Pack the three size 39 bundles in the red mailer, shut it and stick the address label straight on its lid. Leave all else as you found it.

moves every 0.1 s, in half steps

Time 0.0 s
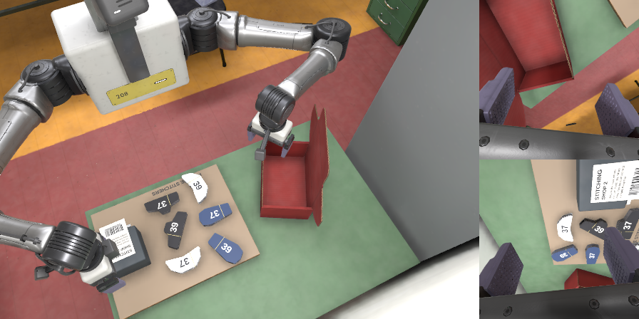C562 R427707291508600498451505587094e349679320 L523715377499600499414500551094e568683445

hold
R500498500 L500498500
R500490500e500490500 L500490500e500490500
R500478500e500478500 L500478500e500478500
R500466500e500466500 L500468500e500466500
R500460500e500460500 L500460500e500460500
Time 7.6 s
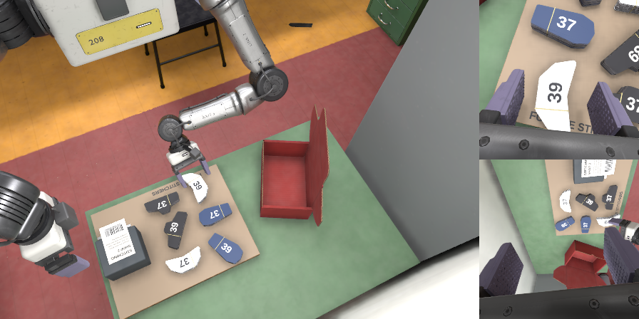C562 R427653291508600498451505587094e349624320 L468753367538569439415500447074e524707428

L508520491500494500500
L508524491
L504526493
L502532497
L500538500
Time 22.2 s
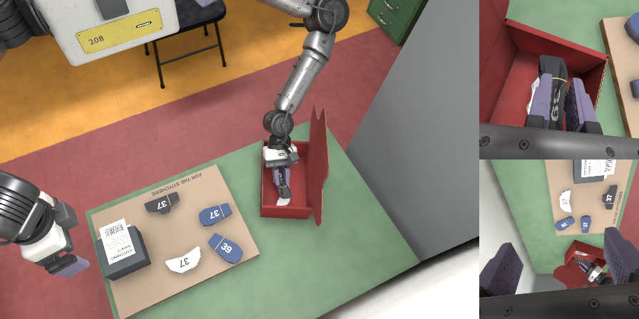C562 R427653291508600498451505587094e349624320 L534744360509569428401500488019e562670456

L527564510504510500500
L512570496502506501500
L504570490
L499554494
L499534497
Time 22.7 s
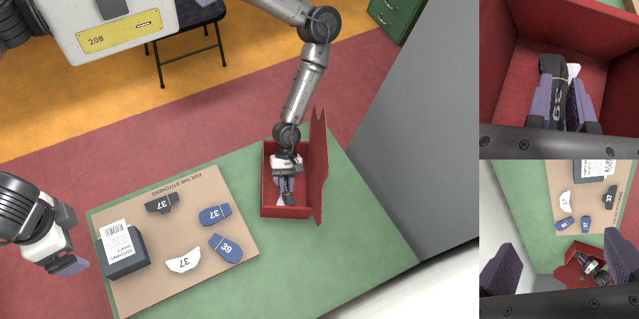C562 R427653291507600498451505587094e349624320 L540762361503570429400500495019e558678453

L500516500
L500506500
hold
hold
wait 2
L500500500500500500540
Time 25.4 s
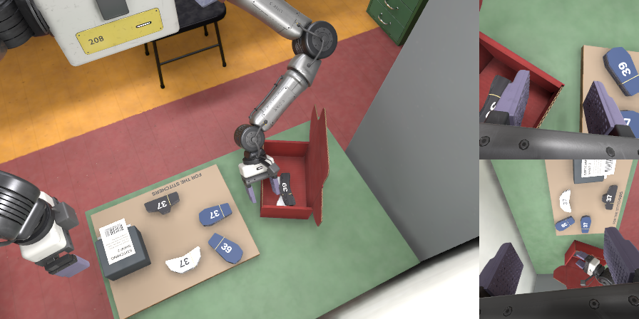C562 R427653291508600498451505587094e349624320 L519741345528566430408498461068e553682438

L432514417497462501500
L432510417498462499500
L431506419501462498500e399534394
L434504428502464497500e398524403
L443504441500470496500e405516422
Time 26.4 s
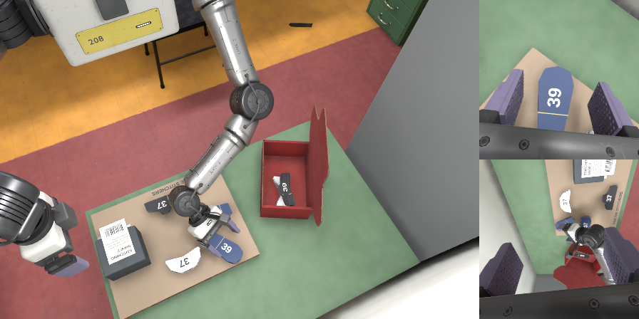C562 R427653291507600498451505587094e349624320 L493751315562564455441500419075e509696400

hold
L500502500
hold
hold
L506516494500504500500
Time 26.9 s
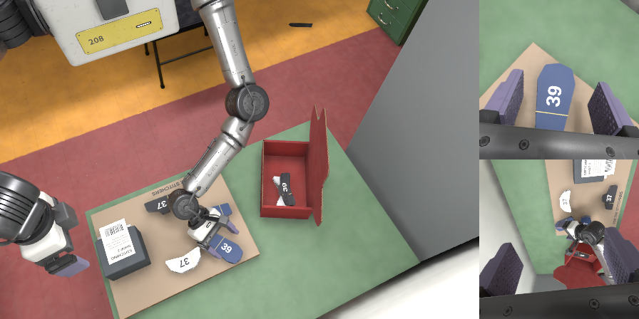C562 R427653291508600498451505587094e349624320 L493753315563564456443500418075e507697400

L513530491500506500500
L510540495
L506542499500502500500
L500544500
L500538500
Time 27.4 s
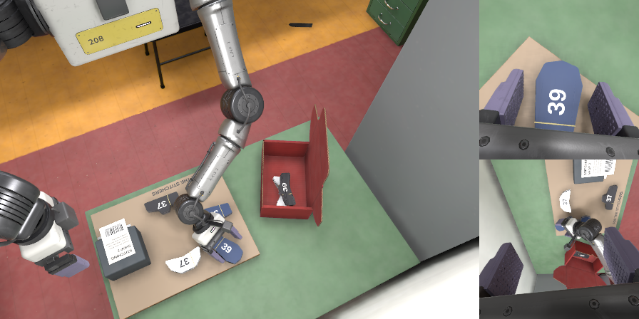C562 R427653291508600498451505587094e349624320 L495763314562564454440500420075e503699400

L500522500
L500508500
hold
L500500500500500500460
L500500500500500500460
L500500500500500500460
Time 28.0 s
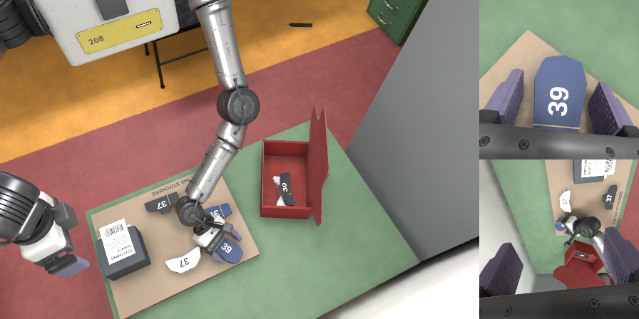C562 R427653291508600498451505587094e349624320 L495766314562564454440500420075e501700400

hold
hold
L500500500500500500460
L500500500500500500460
hold
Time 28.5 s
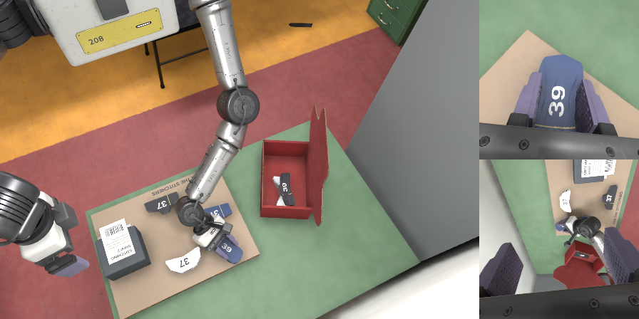C562 R427653291508600498451505587094e349624320 L495765314562564454440500420035e501700400

hold
hold
hold
L501502503500500500494
hold
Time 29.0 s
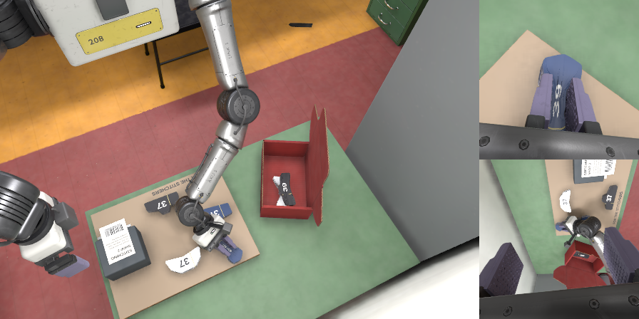C562 R427653291508600498451505587094e349624320 L495765314562564454440500420018e501700400

hold
L500500500
hold
L500500500500500500507
L500496500
L500474500
L500446500500502500500
L504424500500506500500
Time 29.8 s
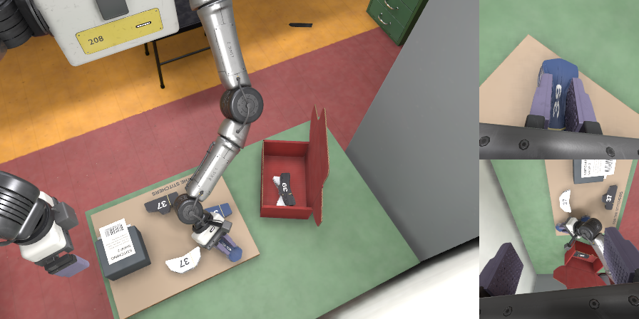C562 R427653291508600498451505587094e349624320 L494760314561564454440500420019e505699400

L508418503500510500500
L519432514499514497500
L530452528498518496500
L546472543498522496500
L557482552498526496500e595476559
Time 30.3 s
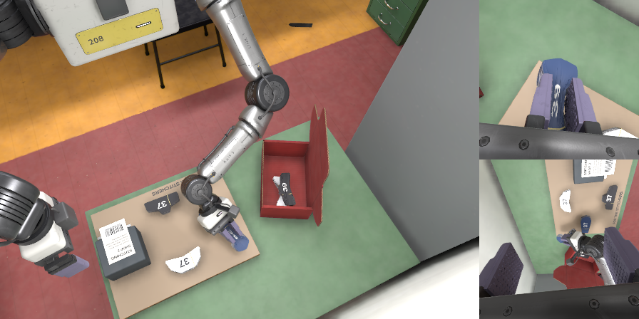C562 R427653291508600498451505587094e349624320 L500744320555562445429500429018e523694408

L567486563498532496500
L570488572498536496500
L568488583498536499500
L565488585502534501500
L560486585503534502500
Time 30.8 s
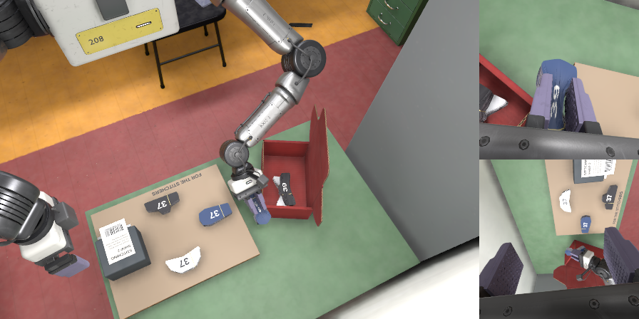C562 R427653291508600498451505587094e349624320 L516741337539560430413501452018e549684431

L555488582503534502500
L550498574503530502500
L549508561503526502500
L549522550505524503500
L553534543506524501500
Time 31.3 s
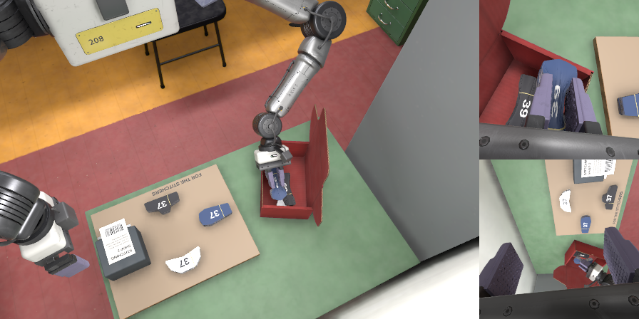C562 R427653291508600498451505587094e349624320 L531742357516564425402500479018e561672453

L551544532506520501500
L541550521504516500500
L522558502
L507562493502504501500
L499552490
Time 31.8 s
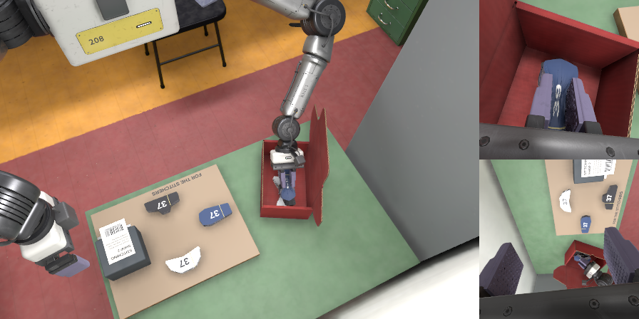C562 R427653291508600498451505587094e349624320 L540756361506566426400500492018e560674456

L500536496
L503518499
hold
L500500500
hold
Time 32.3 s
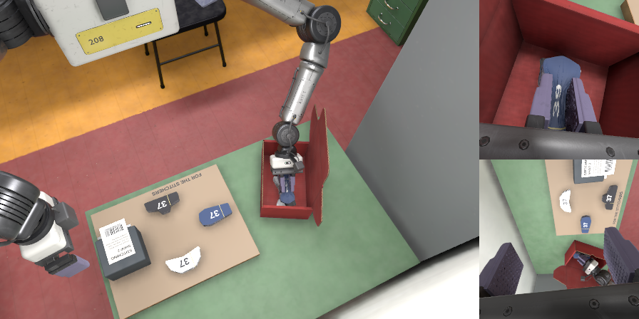C562 R427653291508600498451505587094e349624320 L540760361506567426400500492018e559678455

L500500500500500500540
L500500500500500500540
L500500500500500500540
L500500500500500500540
L500500500500500500537
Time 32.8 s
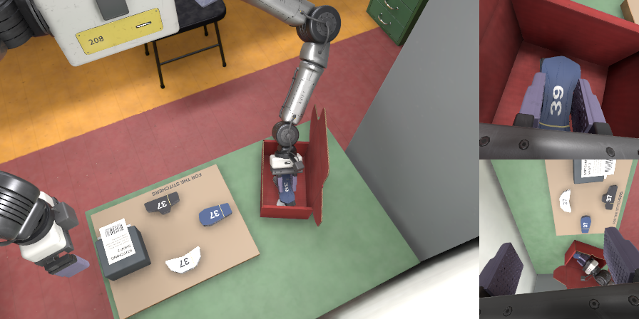C562 R427653291508600498451505587094e349624320 L540760361506567426400500492037e558678455

hold
hold
hold
hold
hold
R503502499500498500480 L500496500
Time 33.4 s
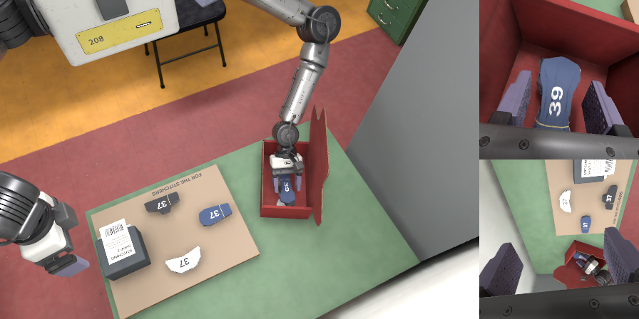C562 R427653291508600498451505587094e349624320 L540760361506567426400500492060e558678455

R511514502501482498500 L499474502
R519526503500466496464 L500452504500498500494
R524534503500458496500 L500440504500494504500
R524534503500456496462 L494442501500490512486
R522540499499450494500 L485444483500478526500
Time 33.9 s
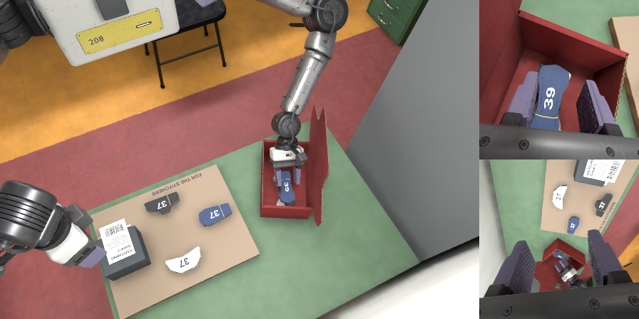C562 R432659292511599501428507570062e351628319 L539749362507567426401496488047e562670457

R518548495500444493468 L477446465500466538491
R510558488498438492500 L471448451499458547500
R503564483496432491500e498530499 L468450449501454550492
R498568480495428490500 L467450455503452552500
R495568478495428490500 L469450466504450550500
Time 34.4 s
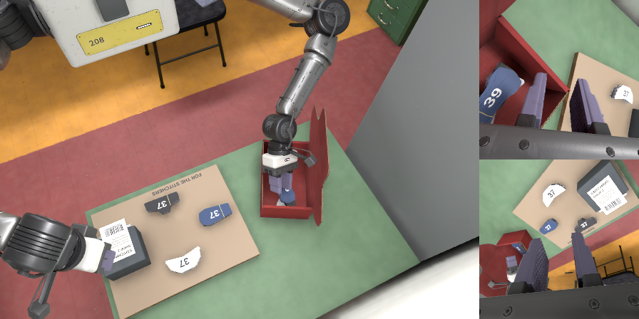C562 R434676288516598507402515512030e352637319 L531734350506571429426455449030e562669450

R492568476495428490500 L472452477507450549500e496494476
R490568475493426489500 L474456486511452547500
R489562472491426487500 L472454492512452545500
R489558472492428486500 L471458501512452545500
R491552473491428485500 L471460505513454546500
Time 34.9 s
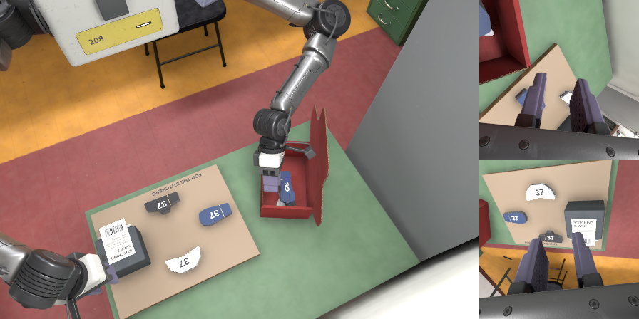C562 R431693281521597514418525449030e353646319 L524722348503579439479441422030e561668446

R491546473489426484500 L468464506513454546500
R494538472488426481500 L464468505516456546500
R493534474489428479500e512514500 L460474508516458546500
R494530475488428478500e514514500 L457476508516460546500
R496524476488430478500 L456480510515460547500
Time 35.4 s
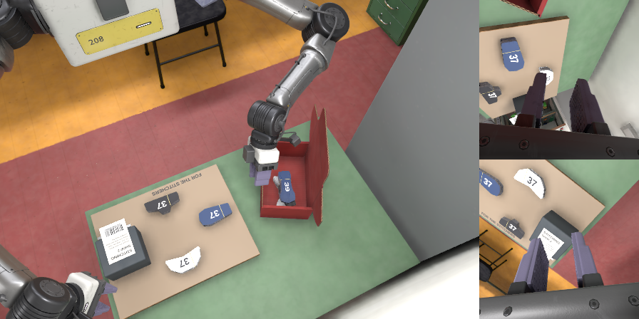C562 R430702274527594520472528408030e356652320 L514715350490586450535456417030e560670443

R498520477488432478500 L454484509515462545500
R497518479488434481500 L454488509514464542500
R496514483491446485500 L462494504511472535500
R497510489494462487500 L473496502507480526500
R500506496495480492500 L485500502505490515500
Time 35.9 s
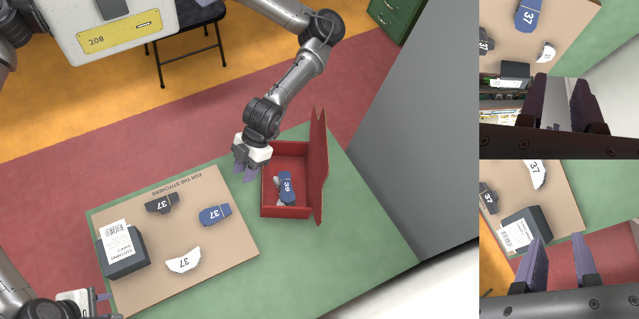C562 R429706270530592527519522404030e362656320 L505712351476586454564478427030e558674442

L494500501
hold
hold
B500501503
B500504512
B500508525
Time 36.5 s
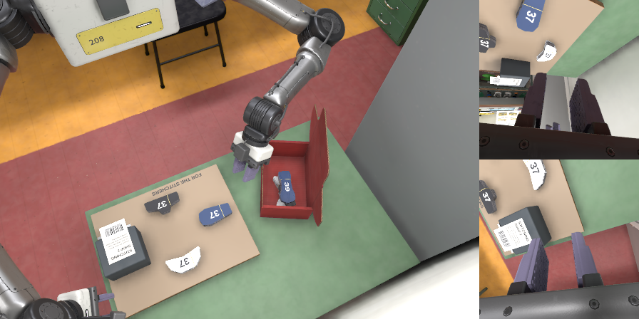C562 R431706270530592527523520405030e364656319 L505712352475585454567481428030e559674444

R504500500 B500512539
B501516551
R502500501 B502519561
B503521569
B504523575
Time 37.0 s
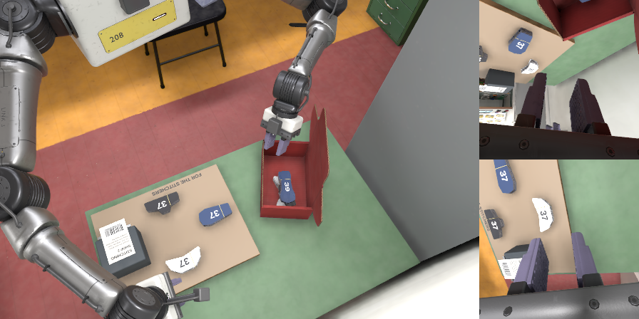C562 R473706279524592532540520411030e398656315 L530712374485585450579481442030e564674474

B505524578
B507524578
B508522575
B508520570
B508517563
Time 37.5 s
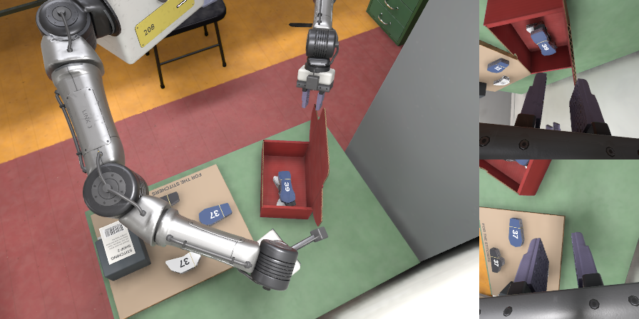C562 R529706304514592537563520425030e447656317 L558712411499585448592481466030e564674517

B508514554
B507511542
B505508530
B503504516
hold
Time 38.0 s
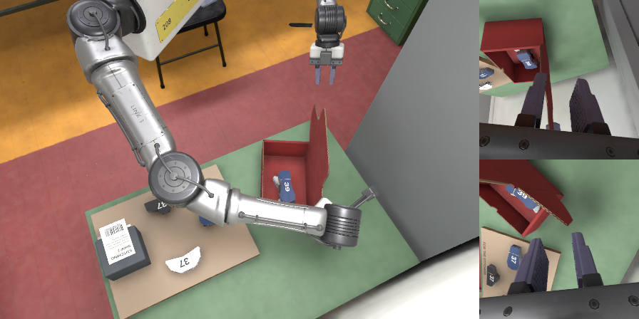C562 R555706321509592539573520435030e472656322 L568712431506585448596481479030e559674536

hold
hold
hold
hold
hold
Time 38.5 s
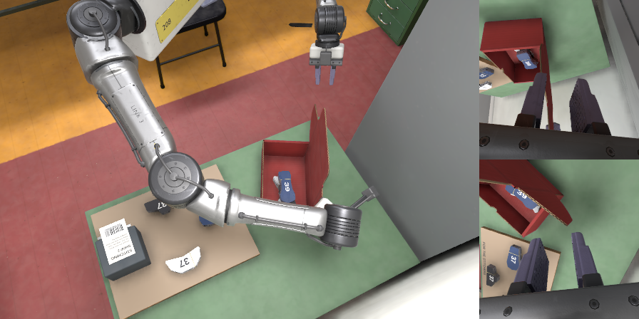C562 R555706321509592539573520435030e472656322 L568712430506585448596481479030e559674536

hold
R500504496501486494500 L495500497499496506500
R504508490502470489500 L489502491496492510500
R505512489501462487500 L485502486496490514500
R504514490502462485500 L485502486496490514500
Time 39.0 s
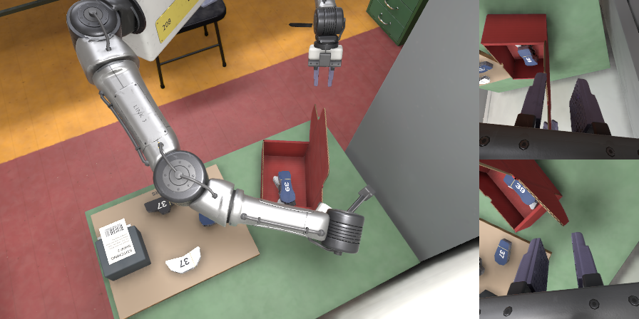C562 R556707319508591541584516449030e474657324 L566713429503585447598486484030e559675535

R502516489502462485500 L487504487496490514500
R504518490501462487500 L485508486496490514500
R504518493503464488500 L487510483495490511500
R503520495503466488500 L488512481496492510500
R502524497502470489500 L490516482497494508500
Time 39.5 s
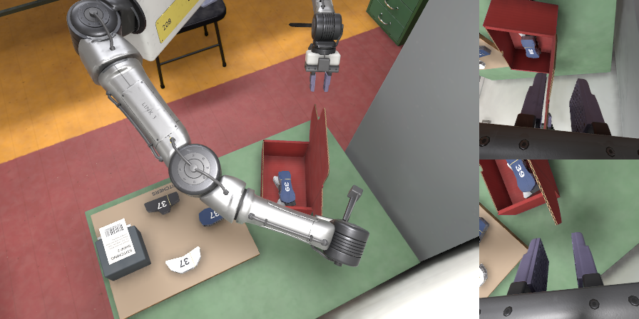C562 R556712317505589546598505480030e481659329 L563715425499583444600497493030e558679532

R503530499501474491500 L492516486499496506500
R503532507500482493500 L496514488
R503530511500488496500 L497512489499498502500
R500520507 L496508491
hold
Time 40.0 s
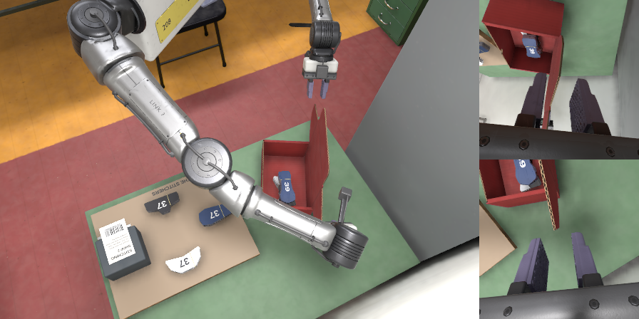C562 R557719318502588547600500495030e485661334 L561718421497582443600500496030e557682529

hold
hold
R499512506 L500512493
R497526512 L499524483500502500500
R496538518 L497536475
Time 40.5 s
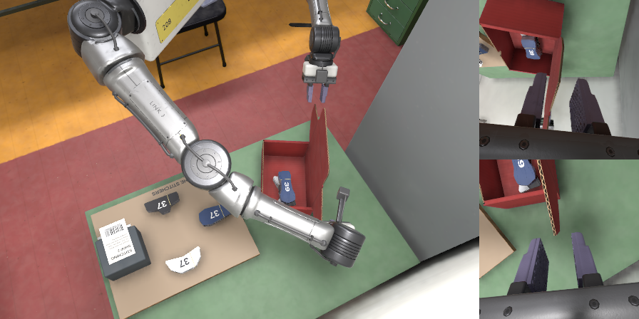C562 R556723320502588547600500495030e485663334 L561721419497582443600500495030e557683527

R499540521 L498540473
R503538521 L499536476
R502530515 L500526481
R502516508 L501514491
L500506496
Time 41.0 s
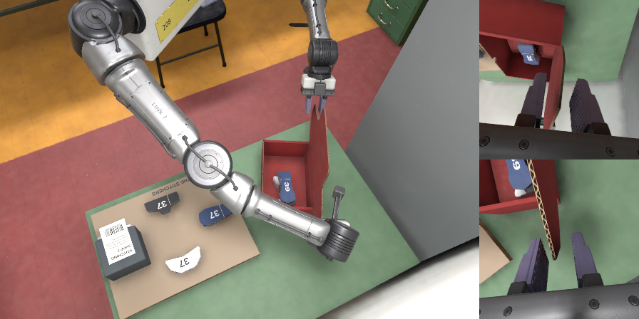C562 R557730324502588547600500495030e485667337 L561728414497582443600500495030e556687522

hold
R500500500500502500470 L500500500500500500470
hold
hold
hold
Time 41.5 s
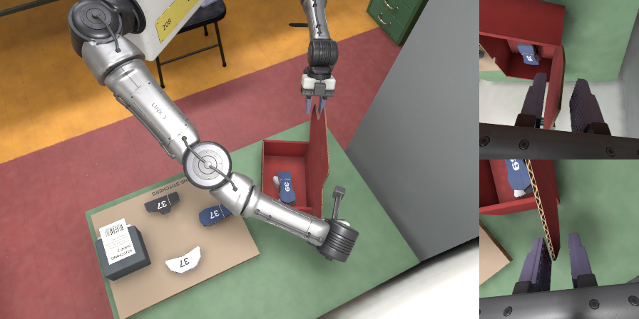C562 R557730324503588547600500494019e485668336 L561728414497582443600500495028e556687522

hold
hold
hold
R500500500
hold
hold
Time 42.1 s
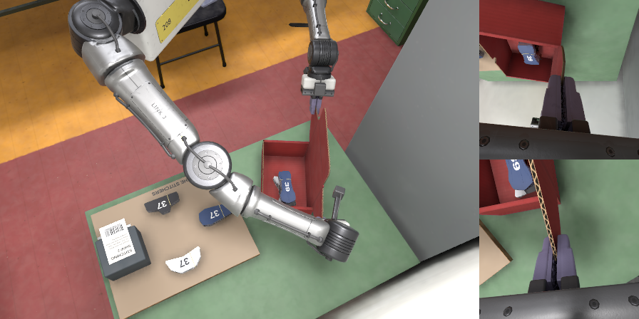C562 R557730324503588547600500494002e484668336 L561728414497582443600500495002e556687522

R493500500498508499500 L496500500500490500500
R486500500498520499500e451506458 L488500500500480500500
R477500502500530500500e432506450 L479500499500470500500
R476500504500534500500e427506454 L478500498500466500500
R474500507500538500500 L477500495500462500500
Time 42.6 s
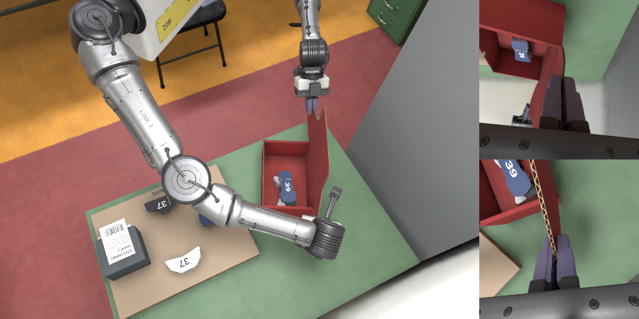C562 R553730324512588546597500476002e472669327 L558728414508582443599500514002e553692522

R473500509500540500500 L478500493500462500500
R475500510500538500500 L479500492499462502500
R475500513500538500500 L480500490499462502500
R477500514500538500500 L481500488499460502500
R476500516500538500500 L480500487500460500500
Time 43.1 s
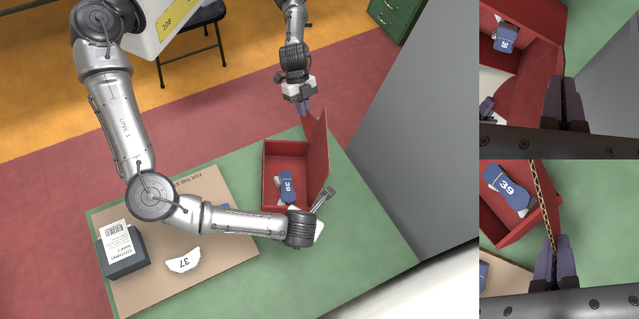C562 R546730327527588539582500443002e455671319 L553728412527582450588500548002e546701516

R478500517500538500500 L481500486500462500500e475528461
R481500519500538500500 L481500486500462500500
R483500520500538500500 L485500483500462500500
R484500521500538500500 L485500483500462500500
R484500521500538500500e475494491 L486500482499464502500
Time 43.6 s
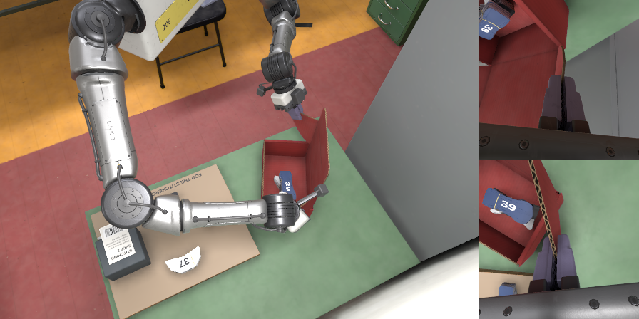C562 R541730332539588527558499418002e444670316 L548728409544582463565500576002e538708505

R485500524502538501500e479492492 L487500480499464502500
R487502525500538500500 L488500478500462500500
R489502526501538498500 L487502480501462498500
R489504526500538496500 L487504480500464496500
R489506526501538494500 L487504480499464494500e474508448
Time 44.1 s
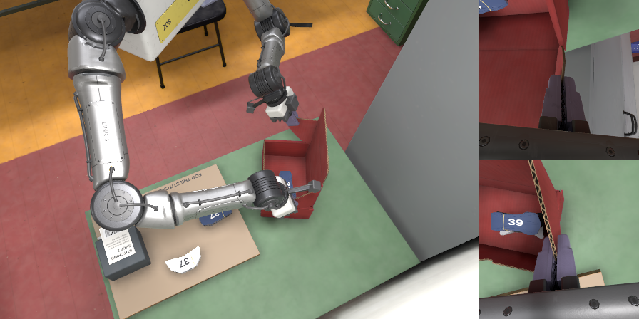C562 R538730339547587512526499403002e439670315 L545729404555581480535499594002e530713491

R490506527501538494500 L488504478499464494500e474504448
R493506526503538492500 L490504478497464493500e471504449
R491510525502534489500 L487508480495466490500
R490514524503530483500 L485512483496470483500
R487520518502524478500 L482516487495478478500
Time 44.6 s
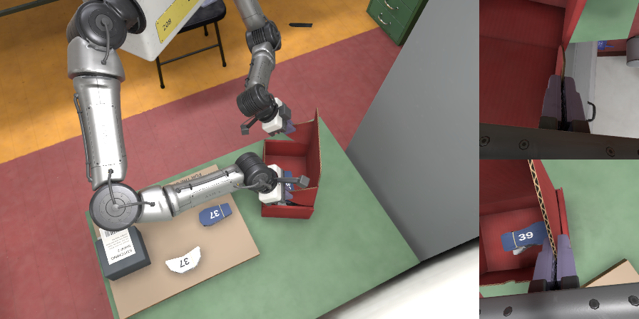C562 R535733345557582496493500400002e434678318 L542731398567574497504500600002e522715478

R484524511502516475500 L479518492495486473500
R482528505500506469500 L478524498497494470500
R481532500498500466500 L478528501498500466500
R483534497496494465500 L481530504501506465500e473516514
R485534493494490468500 L483530508501510468500e464520520
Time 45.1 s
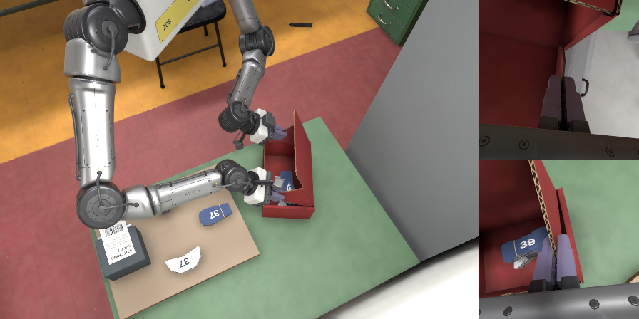C562 R531740347578562493489503401002e421688323 L537737398585552499500503600002e516717478

R490528494493490474500 L486524508503510473500e469518519
R492520495495494482500 L491516506503508481500e482512514
R497510498498498492500 L496508502
hold
hold
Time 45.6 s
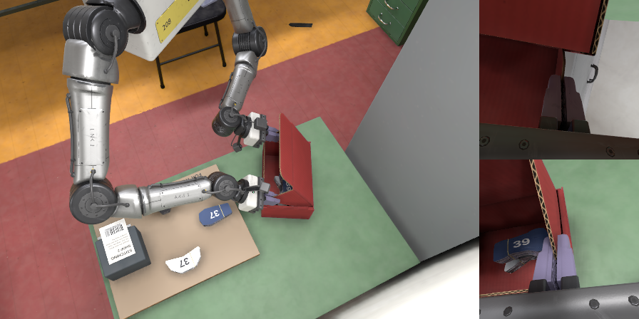C562 R529744346587550495494500400002e415693328 L534741399592540495505500600002e511720481

hold
hold
L500500500500500500522
hold
R501502498500500500500
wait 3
